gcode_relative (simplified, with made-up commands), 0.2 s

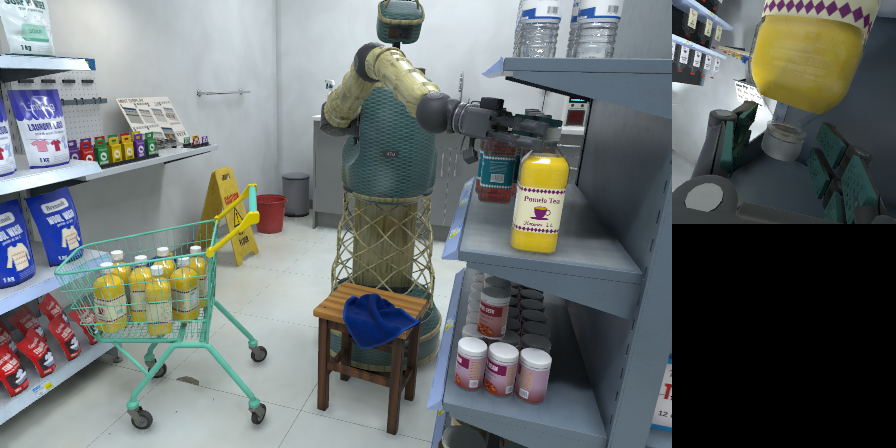R 1106 262 1105, 59 80 -10, -81 59 0, 66. Base. Camera 2030 -36 1195, -95 -9 -29, -10 99 2

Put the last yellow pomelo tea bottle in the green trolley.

G91 G1 X4.3 Y5.4 Z0.3
